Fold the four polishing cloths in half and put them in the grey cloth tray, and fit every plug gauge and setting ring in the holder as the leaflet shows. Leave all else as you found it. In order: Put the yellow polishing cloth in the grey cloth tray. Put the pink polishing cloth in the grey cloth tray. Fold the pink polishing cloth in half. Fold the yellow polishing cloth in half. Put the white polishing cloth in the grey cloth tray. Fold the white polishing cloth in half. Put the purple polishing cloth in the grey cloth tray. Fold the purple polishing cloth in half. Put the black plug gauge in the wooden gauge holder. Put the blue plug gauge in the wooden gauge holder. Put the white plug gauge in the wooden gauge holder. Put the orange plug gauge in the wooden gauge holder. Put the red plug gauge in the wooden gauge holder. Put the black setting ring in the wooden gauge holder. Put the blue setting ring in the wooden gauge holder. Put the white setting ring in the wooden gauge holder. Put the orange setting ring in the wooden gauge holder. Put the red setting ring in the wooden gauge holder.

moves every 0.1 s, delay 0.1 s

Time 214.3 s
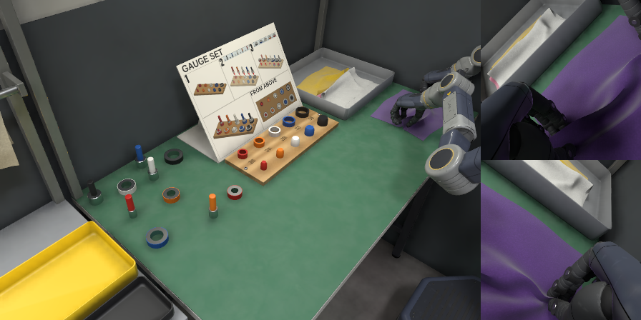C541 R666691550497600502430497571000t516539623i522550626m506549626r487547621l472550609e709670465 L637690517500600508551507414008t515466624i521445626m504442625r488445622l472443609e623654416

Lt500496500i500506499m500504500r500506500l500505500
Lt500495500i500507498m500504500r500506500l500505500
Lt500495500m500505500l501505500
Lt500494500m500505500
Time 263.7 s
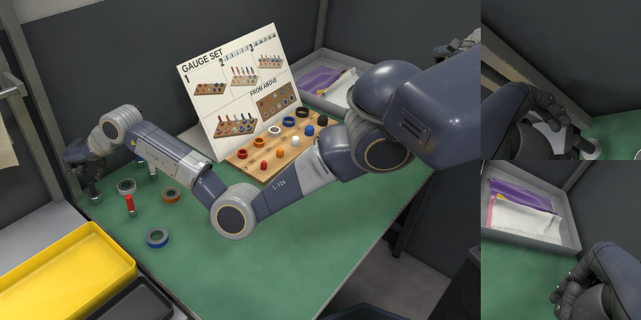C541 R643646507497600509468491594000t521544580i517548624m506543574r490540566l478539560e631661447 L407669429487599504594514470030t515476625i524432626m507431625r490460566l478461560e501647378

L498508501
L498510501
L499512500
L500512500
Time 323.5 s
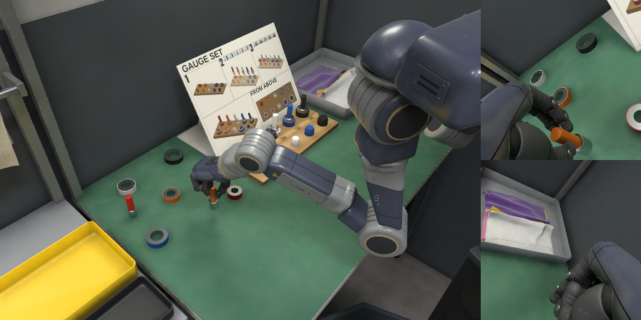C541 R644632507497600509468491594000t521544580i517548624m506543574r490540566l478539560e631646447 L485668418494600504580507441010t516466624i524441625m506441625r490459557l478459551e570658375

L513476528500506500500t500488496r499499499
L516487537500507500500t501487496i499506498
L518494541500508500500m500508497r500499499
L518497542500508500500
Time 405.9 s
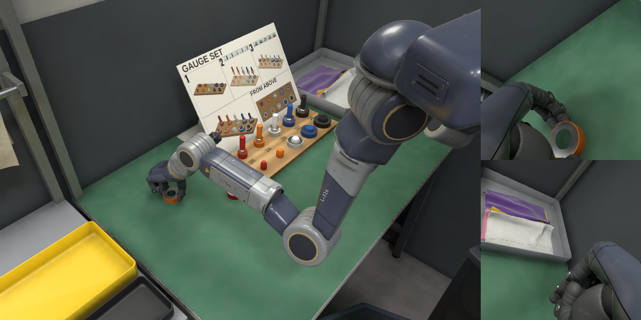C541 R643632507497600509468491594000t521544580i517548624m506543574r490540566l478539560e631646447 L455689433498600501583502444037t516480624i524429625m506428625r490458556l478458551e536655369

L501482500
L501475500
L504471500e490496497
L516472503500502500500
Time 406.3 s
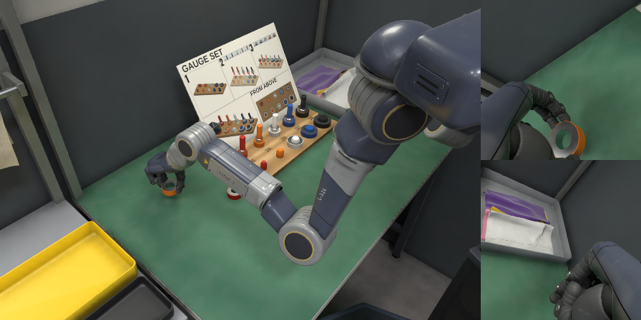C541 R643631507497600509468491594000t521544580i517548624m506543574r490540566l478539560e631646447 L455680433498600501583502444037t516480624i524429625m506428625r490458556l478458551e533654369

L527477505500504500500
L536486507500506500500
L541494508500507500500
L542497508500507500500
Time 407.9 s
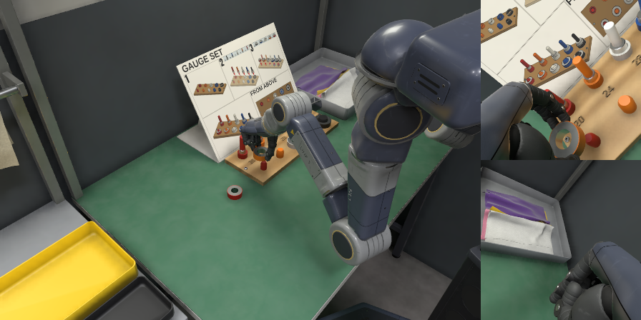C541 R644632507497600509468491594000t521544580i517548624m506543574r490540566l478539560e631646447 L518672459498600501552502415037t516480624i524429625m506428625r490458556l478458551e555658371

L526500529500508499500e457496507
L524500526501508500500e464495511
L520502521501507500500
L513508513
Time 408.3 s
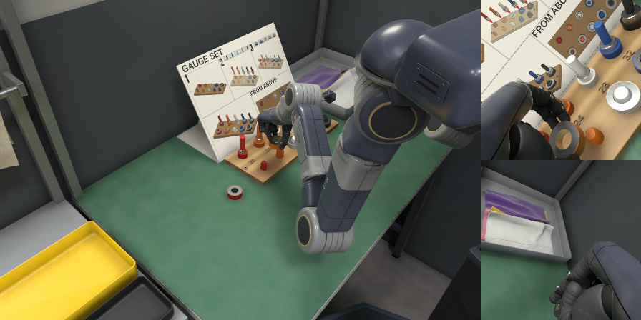C541 R643632507497600509468491594000t521544580i517548624m506543574r490540566l478539560e631646447 L529673470499600501542502409037t516480624i524429625m506428625r490458556l478458551e540657375

L506512506501502500500
L503512501
L501509499
L500504498
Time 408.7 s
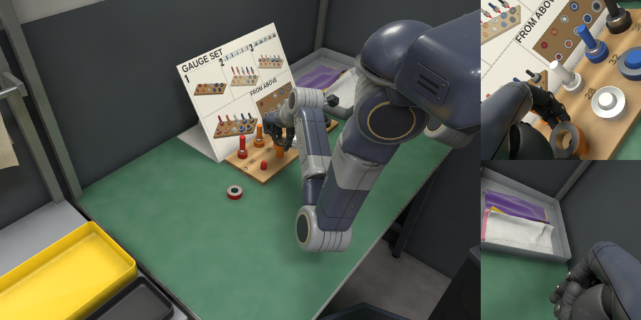C541 R644632507497600509468491594000t521544580i517548624m506543574r490540566l478539560e631646447 L530678472499600502540502408037t516480624i524429625m506428625r490458556l478458551e543657375

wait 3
L500499499
hold
L499500499
hold
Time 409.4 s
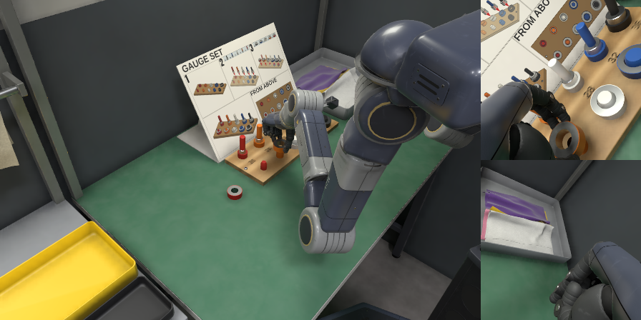C541 R644632507497600509468491594000t521544580i517548624m506543574r490540566l478539560e631646447 L530679472499600502540502408037t516480624i524429625m506428625r490458556l478458551e544657374

hold
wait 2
L501500498
L501501498499500500500
L501502499
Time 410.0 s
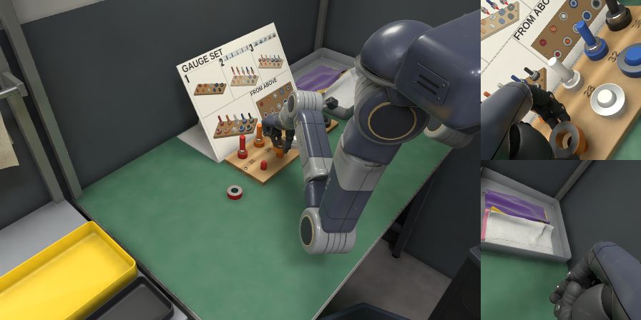C541 R644632507497600509468491594000t521544580i517548624m506543574r490540566l478539560e631646447 L530679472499600502540502408037t516480624i524429625m506428625r490458556l478458551e544657374

L500503499
L500503499
L501503499
L501504499
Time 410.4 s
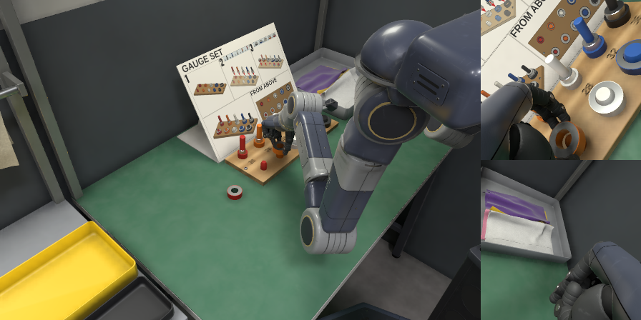C541 R644632507497600509468491594000t521544580i517548624m506543574r490540566l478539560e631646447 L530681472499600501540501408037t516480624i524429625m506428625r490458556l478458551e545658374

L501504499
L500504499
L500504499
L500503499
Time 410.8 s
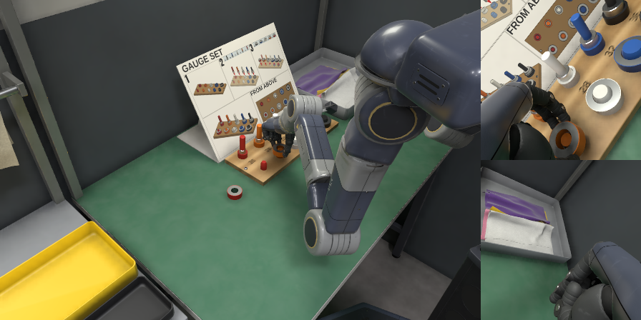C541 R644632507497600509468491594000t521544580i517548624m506543574r490540566l478539560e631646447 L530683472499600501540501408037t516480624i524429625m506428625r490458556l478458551e546658373

L501503499
L501504498t500474493r500499500
L501504498
L500504499
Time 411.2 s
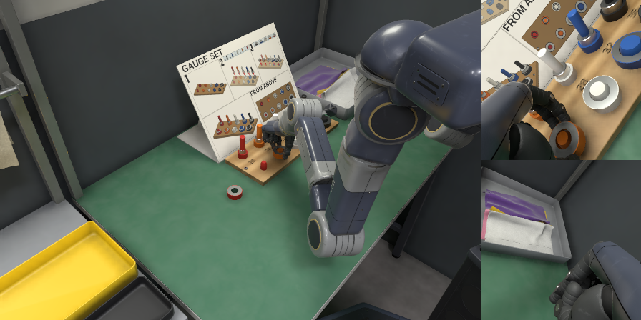C541 R644632507497600509468491594000t521544580i517548624m506543574r490540566l478539560e631646447 L530685472499600501540501408037t515480624i524429625m506428625r490458556l478458551e548658373

L500504499
L500503499
L500502499
L500502498t503474493r500499500
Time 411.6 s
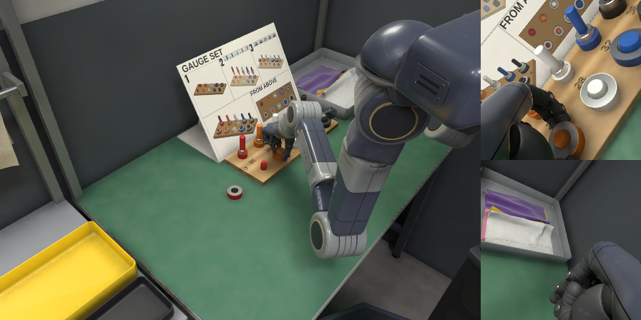C541 R644632507497600509468491594000t521544580i517548624m506543574r490540566l478539560e631646447 L530686472499600501540502408037t514480624i524429625m506428625r490458556l478458551e549658373

hold
L500502499
L500499499
hold
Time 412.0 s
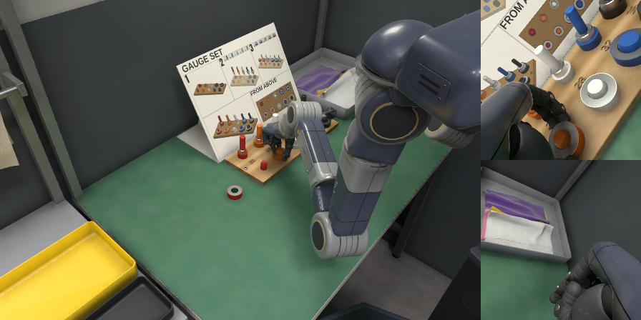C541 R644632507497600509468491594000t521544580i517548624m506543574r490540566l478539560e631646447 L530686472499600501540502408037t514480624i525429625m506428625r490457556l478458551e549658373

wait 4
L500500499t501487497i499507498m500507498
Lt500499500i500501500m500501500
Lt500501500i500498500m500498500
Lt500502500i500497500m500497500
Lt500503500i500496500m500496500
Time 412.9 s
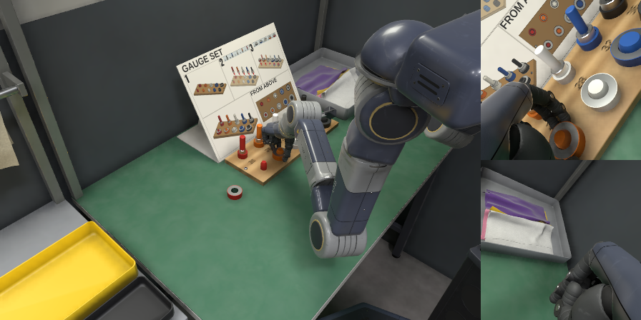C541 R644632507497600509468491594000t521544580i517548624m506543574r490540566l478539560e631646447 L530686472499600501540501408041t515482624i525427625m506426626r490457556l478458551e549658373

Lt500507500i500492500m500492500r500501502l500501501
Lt500508500i499491500m500492500r500500504l501503503
Lt500505500r500501504l500501504
Lr500503504l500501503
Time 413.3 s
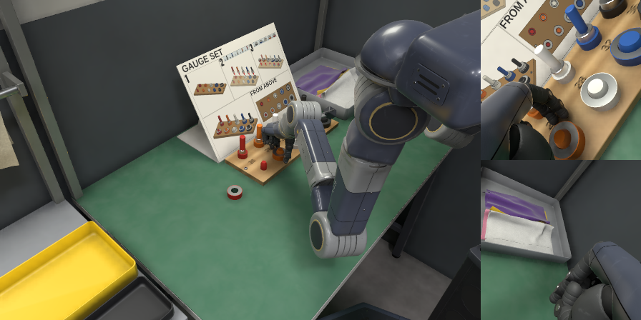C541 R644632507497600509468491594000t521544580i517548624m506543574r490540566l478539560e631646447 L530686472499600501540501408057t515490624i524418625m506417626r490457559l478460553e549658373

Lr500503504l500500506
Lr500501504
Lr500499503
Lr500500502
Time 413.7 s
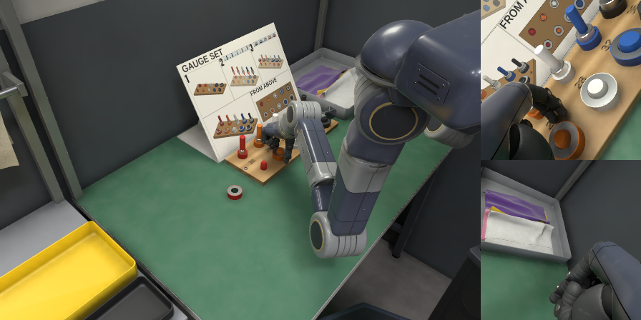C541 R644632507497600509468491594000t521544580i517548624m506543574r490540566l478539560e631646447 L530686472499600501540501408058t515490624i524417625m506417626r490460564l478460559e549658373

Lr500500502
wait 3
L500498498
L500492498
L500484499
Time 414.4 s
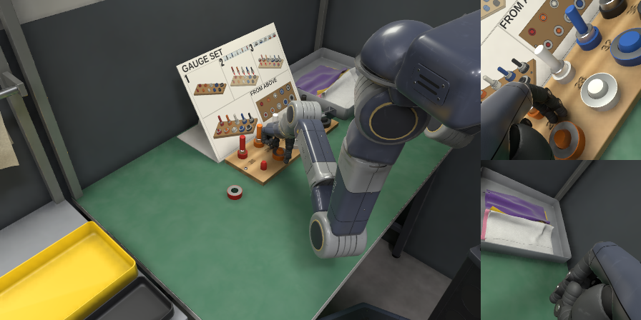C541 R644632507497600509468491594000t521544580i517548624m506543574r490540566l478539560e631646447 L530686472499600501540501408058t515490624i524417625m506417626r490460566l478460559e549658373

L500474498
L497468495500499500500
L486473483500497500500
L475483471500494500500
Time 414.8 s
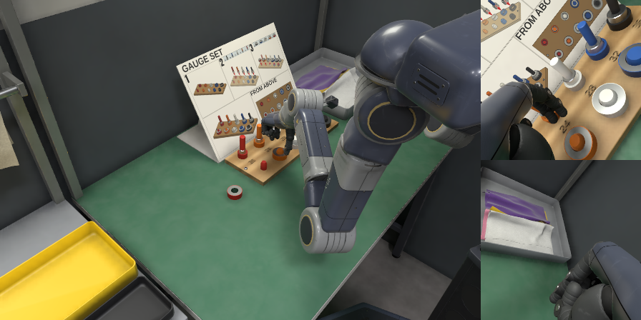C541 R644632507497600509468491594000t521544580i517548624m506543574r490540566l478539560e631646447 L529676471499600501541502409058t515490624i524417625m506417626r490460566l478460559e543657375

L469493464500493500500
L467499462500493500500
L467501462500492500500
L467502462500492500500
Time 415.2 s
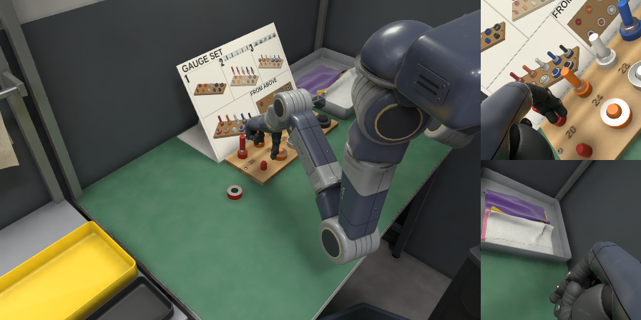C541 R644631507497600509468491594000t521544580i517548624m506543574r490540566l478539560e631646447 L516672457499600502549502413058t515490624i524417625m506417626r490460566l478460559e557659371

L466502462499493500500
L468502463499493500500
L475509470500494500500
L483516479500496501500
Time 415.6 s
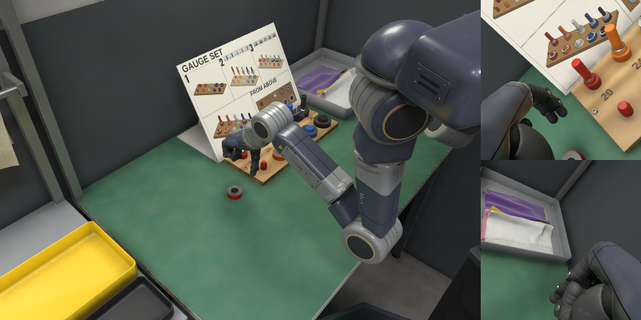C541 R644632507497600509468491594000t521544580i517548624m506543574r490540566l478539560e631646447 L500673439499600501560502420058t515490624i524417625m506417626r490460566l478460559e568658374

L491519489
L498519497500499500500e514497506
L501517500
L501513499
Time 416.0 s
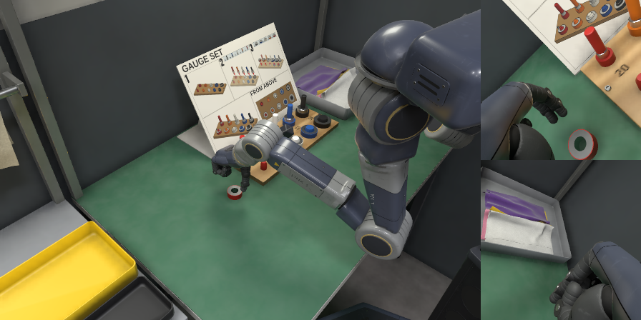C541 R644631507497600509468491594000t521544580i517548624m506543574r490540566l478539560e631646447 L497682435499600501562502422058t515490624i524417625m506417626r490460566l478460559e574657376

L501511499
L500511499
L500509499
L500508499
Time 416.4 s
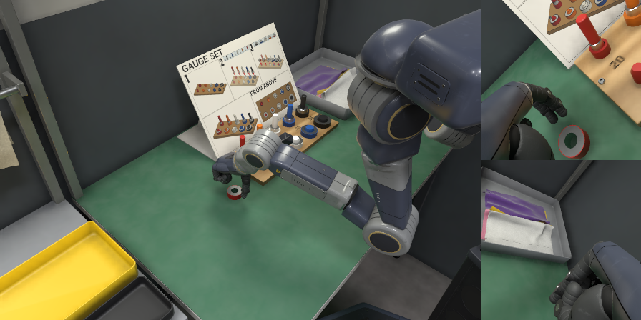C541 R644632507497600509468491594000t521544580i517548624m506543574r490540566l478539560e631646447 L497686435499600501562502422058t515490624i524417625m506417626r490460566l478460559e576656376

L501506499
L501504500
hold
L500500499
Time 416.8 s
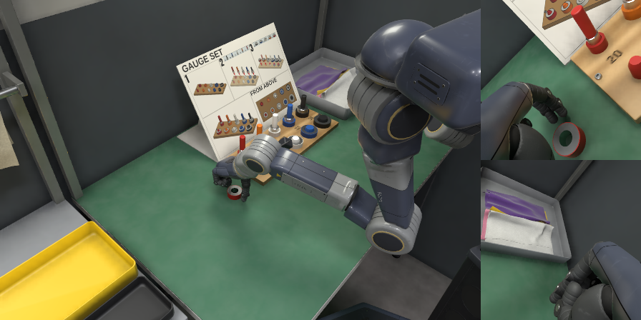C541 R644632507497600509468491594000t521544580i517548624m506543574r490540566l478539560e631646447 L497689436499600501562502422058t515490624i524417625m506417626r490460566l478460559e577656377

hold
hold
L500502499t500496500i500504500m500504500
L500504500t500495500i500505500m500505500
Li500505500m500505500
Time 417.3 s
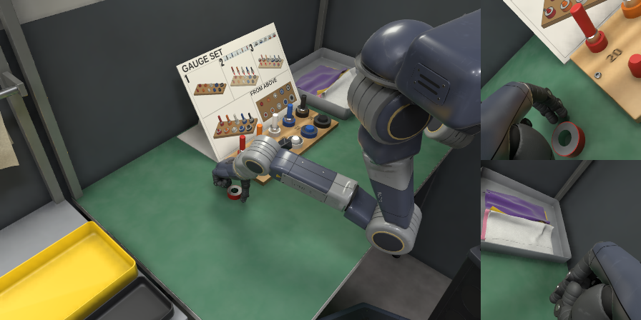C541 R644632507497600509468491594000t521544580i517548624m506543574r490540566l478539560e631646447 L497690436499600501562502422053t515487624i524420625m506420626r490460566l478460559e578656377

Lt500496500i500505500m500505500
Lt500496500i500505500m500506500
Lt500496500i500505500m500505500
Lt500496500i500505500m500506500
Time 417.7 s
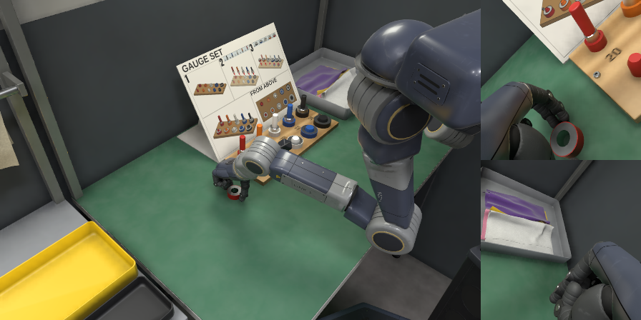C541 R644632507497600509468491594000t521544580i517548624m506543574r490540566l478539560e631646447 L497690436499600501562502422043t515483624i524425625m506426626r490460566l478460559e578656377

Lt500496500i500505500m500506500
Lt500496500i500505500m500506500
Lt500501500i500505500m500500499
Lt501491498i499504499m500505498r500500499
Lt502480496i499507498m500509497r500500497l501500498
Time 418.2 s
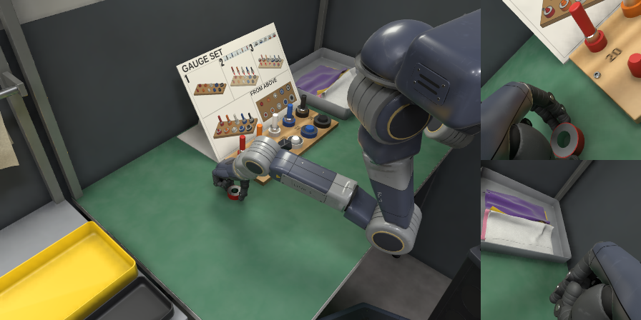C541 R644632507497600509468491594000t521544580i517548624m506543574r490540566l478539560e631646447 L497690436499600501562502422037t515482625i524430626m506430626r490460566l478460559e577656377

Lt502476494i499509497m500511496
Lt501482496i499508498m500508497r500500497l501499497
Lt501481496i499509498m499510497r500500497
Ll500500498
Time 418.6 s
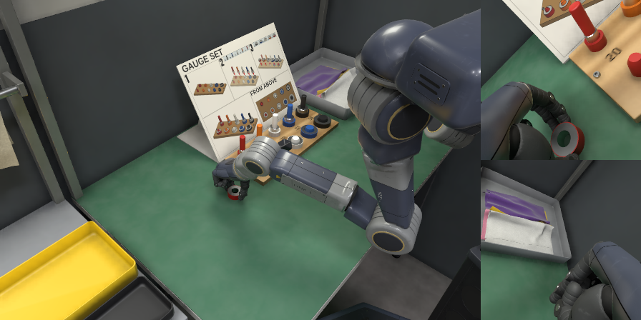C541 R644632507497600509468491594000t521544580i517548624m506543574r490540566l478539560e631646447 L497690436499600501562502422034t515479624i524430625m506431625r490460561l479460556e578656377

Lt501480495i499510498r500500497l500500498
Lt501479495l500500498
Lm500511497r500499497l500499498
Lt502478494i498511497r500499497l500499498
Lm500511496l500499498
L500497499t502477494r500499498l500499498
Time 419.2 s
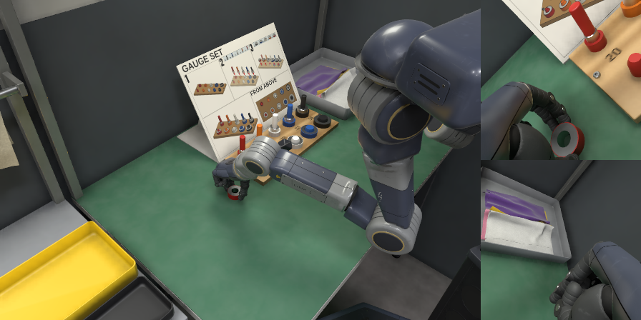C541 R644632507497600509468491594000t521544580i517548624m506543574r490540566l478539560e631646447 L497690436499600501562502422033t515479624i524431625m506431626r490459558l478459553e578656377

L500493499
L500487499t501476494m500512496r499499499
L501482500i499512497r499499499
L502475501t502474493
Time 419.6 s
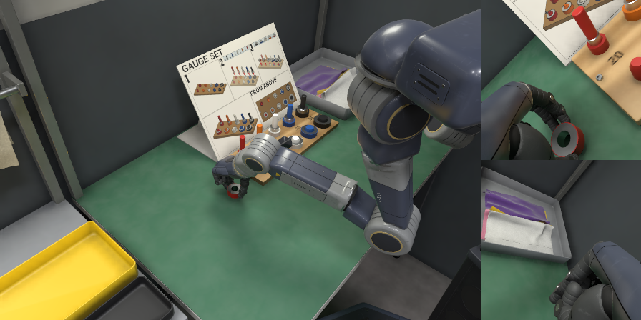C541 R644632507497600509468491594000t521544580i517548624m506543574r490540566l478539560e631646447 L497688436499600501562502422033t515479624i524431625m506431625r490458556l478458551e576656376

L505471504500502500500
L514475514500505500500r500499500
L524484525500509500500
L529491531500511500500
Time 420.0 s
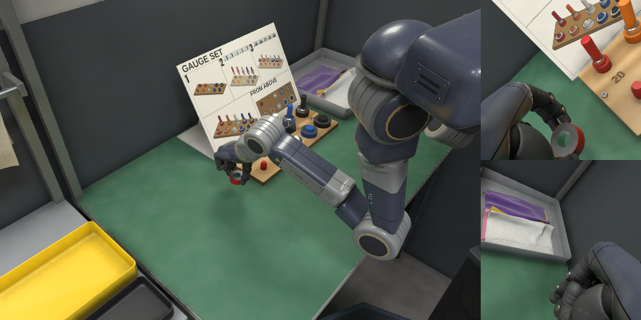C541 R643632507497600509468491594000t521544580i517548624m506543574r490540566l478539560e631646447 L500677439499600502559502420033t515479624i524431625m506431626r490457556l478458551e570657374

L529496532500511500500
L526498528500510500500
L522499523500508500500
L517503517501506500500
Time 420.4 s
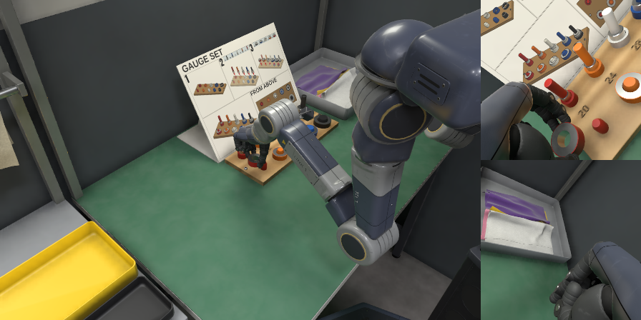C541 R644632508497600509468491594000t521544580i517548624m506543574r490540566l478539560e631646447 L513674454499600501544502410033t515479624i524431625m506431626r490457556l478458551e560658371

L511507511501504500500
L506508505
L502508501
L501505499
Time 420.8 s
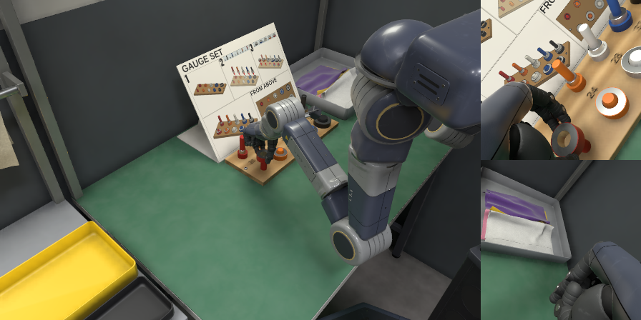C541 R644632507497600509468491594000t521544580i517548624m506543574r490540566l478539560e631646447 L517678458499600501540502408033t515479624i524431625m506431626r490457556l478458551e561658371

L500501498
hold
hold
hold
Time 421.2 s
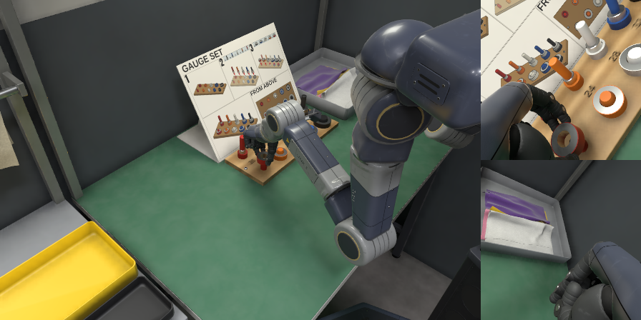C541 R644632507497600509468491594000t521544580i517548624m506543574r490540566l478539560e631646447 L517679458499600502540502408033t515479624i524431625m506431626r490457556l478458551e562658371

L500500499
L500501499
L501502499
L501502500
L500503500
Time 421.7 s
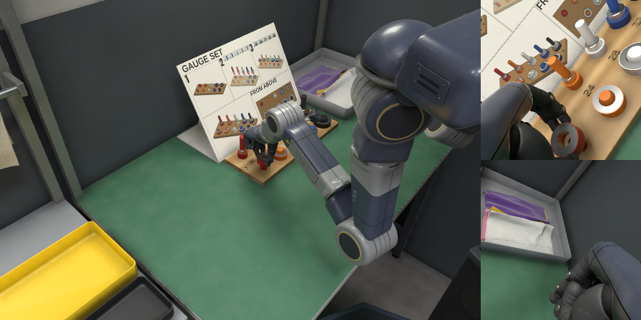C541 R644632507497600509468491594000t521544580i517548624m506543574r490540566l478539560e631646447 L517680458499600502540502408033t515479624i524431625m506431626r490457556l478458551e563658371

L500504499
L501504499
L501503499
L500503499
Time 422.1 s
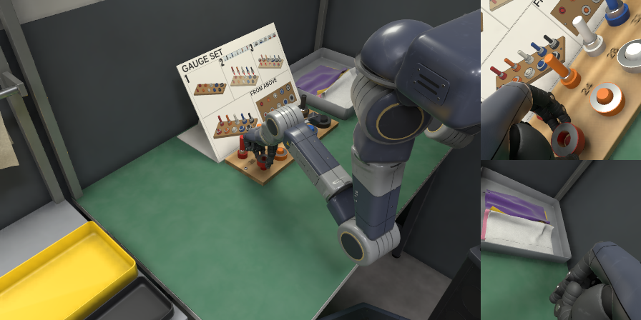C541 R644632507497600509468491594000t521544580i517548624m506543574r490540566l478539560e631646447 L517681458499600502540502408033t515479624i524431625m506431626r490457556l478458551e564658371

L500504499
L500505499
L500504499
L500504499
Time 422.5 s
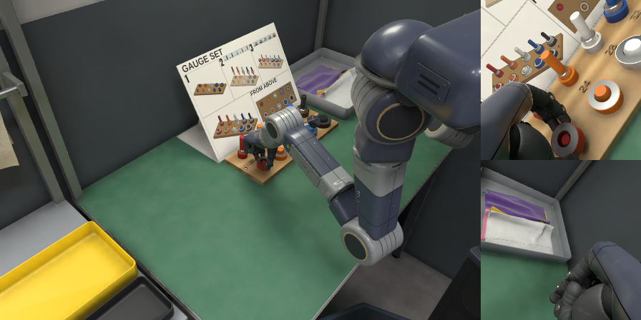C541 R644632507497600509468491594000t521544580i517548624m506543574r490540566l478539560e631646447 L517684458499600502540502408033t515479624i524431625m506431626r490457556l478458551e566658371

L500504499
L500504499
L500504499
L500503499e503500502
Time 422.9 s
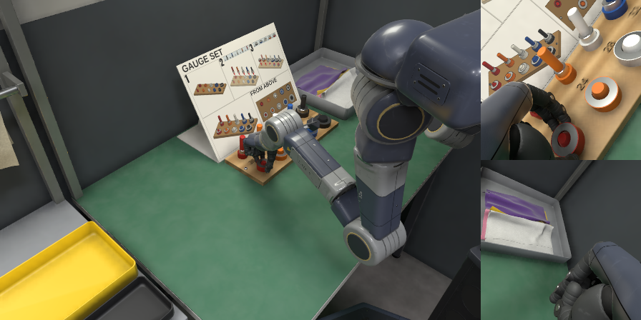C541 R644632507497600509468491594000t521544580i517548624m506543574r490540566l478539560e631646447 L517686458499600502540502408033t515479624i524431625m506431626r490457556l478458551e567658371

L500503499e503500502
Le501500501
L501502499
hold
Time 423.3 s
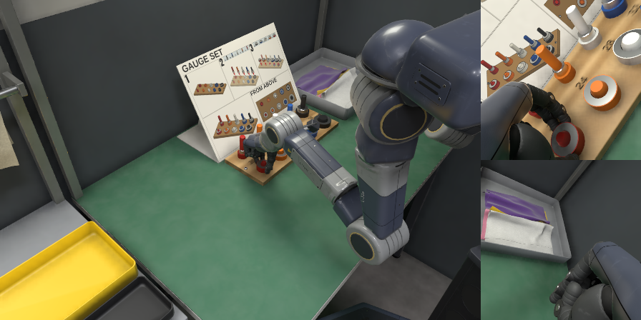C541 R644632507497600509468491594000t521544580i517548624m506543574r490540566l478539560e631646447 L517686458498600502540502408033t515479624i524431625m506431625r490457556l478458551e568658372

hold
L500501499t501486497i499506498m500506498
L500500499t500501500i500501500m500501500
Lt500502500i500498500m500499500
Lt500502500i500497500m500497500
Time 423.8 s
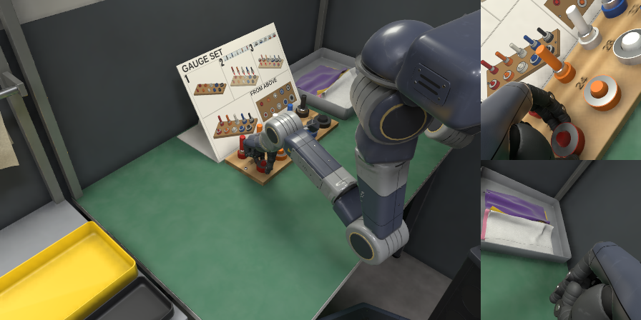C541 R644632508497600509468491594000t521544580i517548624m506543574r490540566l478539560e631646447 L517686458499600502540502408036t515481624i524430625m507430626r490457556l478458551e568658372

Lt500503500i500496500m500496500
Lt500507500i500492500m500490500r500501502l500501501
L501499499t500509500i500489500m500488500r500500504l501502505
Lt500506500r500501504l500501503
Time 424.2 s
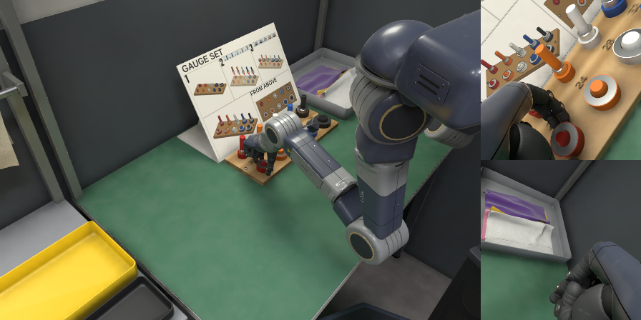C541 R644632507497600509468491594000t521544580i517548624m506543574r490540566l478539560e631646447 L517687458499600502540502408051t515487624i524422625m507421626r490458558l478459553e568658372

Li499495500r500502506l501502504
Lr500502505l501502503
Lr500501504l501501504
Ll500500502
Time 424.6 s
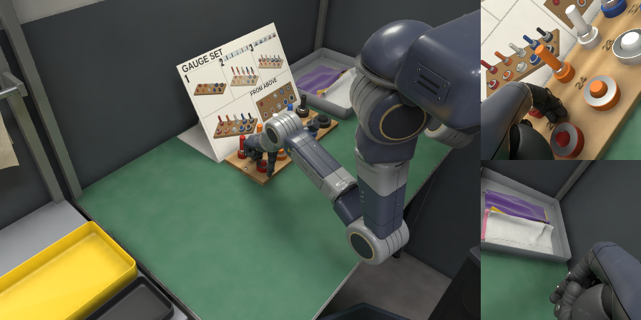C541 R644632507497600509468491594000t521544580i517548624m506543574r490540566l478539560e631646447 L517687458499600502540502408059t515490624i524417625m507416626r490460564l479461558e568658372

L500497499r500500502l500500502
L500493499
L500488499
L501484499
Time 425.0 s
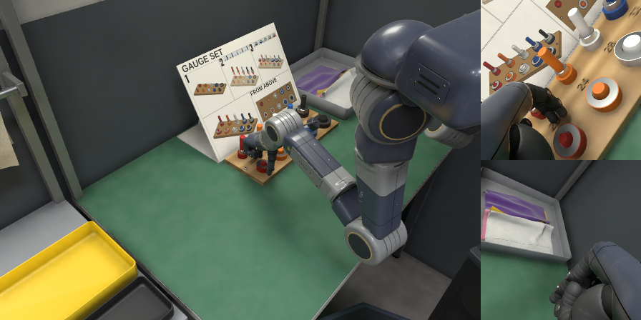C541 R644632507497600509468491594000t521544580i517548624m506543574r490540566l478539560e631646447 L517684458499600502540502408059t515490624i523417625m507416626r490460566l479461560e566658372

L500479499
L500475499
L501472499
L501472499
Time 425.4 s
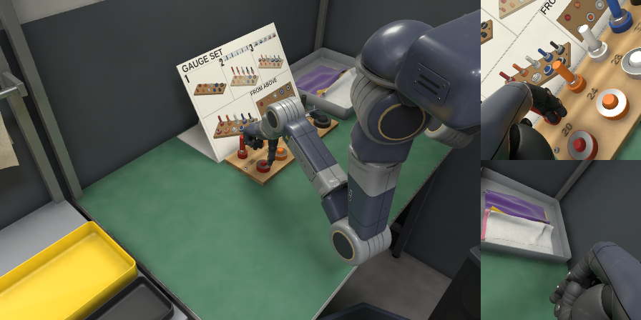C541 R644632507497600509468491594000t521544580i517548624m506543574r490540566l478539560e631646447 L517675458498600502540502408059t515490624i523417625m507416626r490460566l479461560e560659371

L497473490499499500500
L489474475499496500500
L484475464500493499500
L482477460500492499500
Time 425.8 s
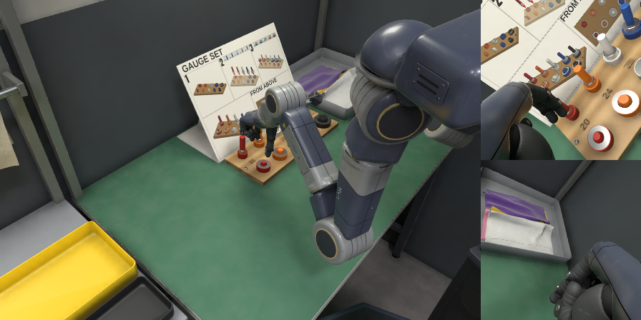C541 R643632507497600509468491594000t521544580i517548624m506543574r490540566l478539560e631646447 L513662449499600501545502411059t515490624i523417625m507416626r490460566l479461560e553658371

L479481459500492500500
L475487460500493500500
L472492460499493499500
L470494461499493499500e491500495
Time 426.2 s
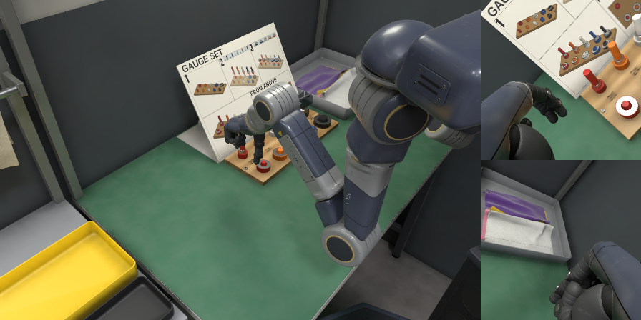C541 R644632507497600509468491594000t521544580i517548624m506543574r490540566l478539560e631646447 L504656434499600502554502416059t515490624i523417625m507416626r490460566l479461560e555659371

L470496461499493500500e491499494
L470497460499493500500e491499496
L471497461500492500500e489499497
L470496462499492500500e486499497
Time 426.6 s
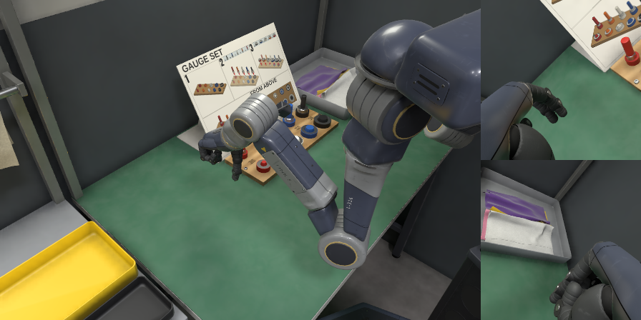C541 R643632507497600509468491594000t521544580i517548624m506543574r490540566l478539560e631646447 L489654415500600501564501423059t515490624i523417625m507416626r490460566l479461560e551658369

L470496462499493500500e483498497
L470496462500493500500
L470497461500493500500
L471496461499493500500e481495494
